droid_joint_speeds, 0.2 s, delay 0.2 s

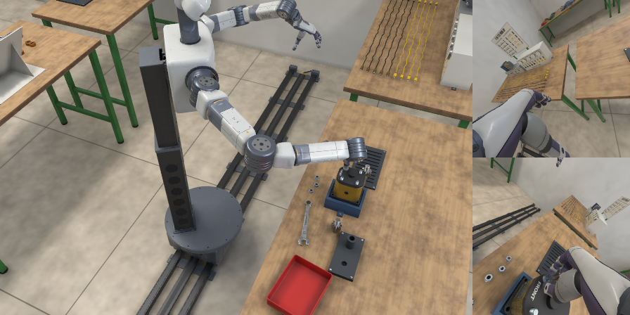R joints 77 68 -81 70 120 -67 -67, 568 -450 180, 0 0 -100, 50 87 0, 4, tips 15 34 124, 16 61 125, 7 45 62, -10 42 56, -22 42 50. L joints 69 44 -52 108 52 -93 49, 590 204 298, 0 0 -100, -100 0 0, 96, tips 15 12 123, 21 -106 124, 4 -106 125, -13 -107 122, -28 -104 102. Torso joints 816. Base. Camera 9 -1438 1372, 9 68 -73, 99 -17 -3

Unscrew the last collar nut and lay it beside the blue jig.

[-0.09, 0.38, -0.02, 0.68, -0.26, 0.88, 1.22, 0.91, -0.003, -0.026, 0.004, -0.006, 0.025, 0.003, 0.000, 0.000, 0.000, 0.000, 0.000, 0.000, 0.000, 0.000, 0.000, 0.00, -0.01, 0.00, -0.02, 0.00, 0.01, -0.01, 0.00, 0.000, 0.000, 0.000, 0.000, 0.000, 0.000, 0.000, 0.000, 0.000, 0.000, 0.000, 0.000, 0.000, 0.000, 0.000, 0.000, 0.000, 0.000, 0.00]
